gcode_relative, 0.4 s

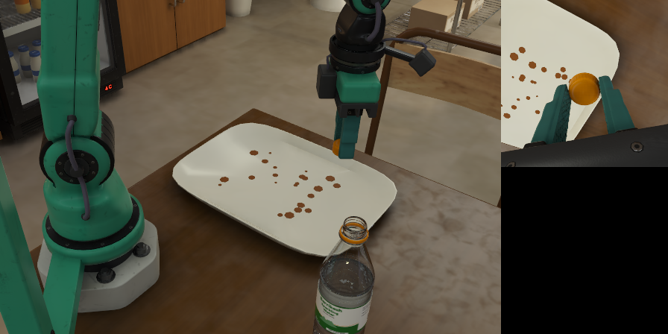R 356 26 184, 0 0 -100, -10 -100 0, 31. Camera 141 -616 626, 10 80 -59, 99 -12 1

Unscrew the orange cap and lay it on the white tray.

G91 G1 X10.0 Y41.6 Z-73.6 A-0.1 B-0.2 C6.0 S0.0
